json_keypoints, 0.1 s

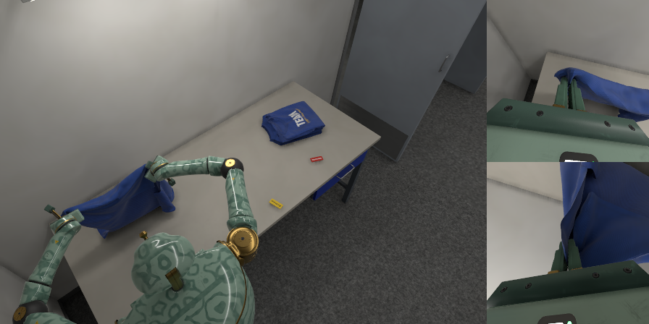R 662 -220 1182, 75 -2 -66, -29 88 -37, 4. L 669 178 1181, 75 -1 -66, -2 -100 0, 4. Base. Camera -331 39 2342, 49 -40 -77, -66 -76 -3
{"right": {"points": [572.0, -217.0, 1260.8, 666.0, -230.7, 1186.5, 658.9, -209.3, 1177.5]}, "left": {"points": [578.5, 179.5, 1259.8, 668.8, 165.7, 1181.0, 669.3, 190.0, 1181.1]}, "base": [0.0, 0.0, 0.000]}

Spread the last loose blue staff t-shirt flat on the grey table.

{"right": {"points": [550.5, -216.9, 1242.4, 636.4, -229.9, 1158.8, 629.4, -210.1, 1151.6]}, "left": {"points": [556.9, 179.5, 1241.4, 639.2, 167.9, 1154.3, 639.7, 187.9, 1154.3]}}
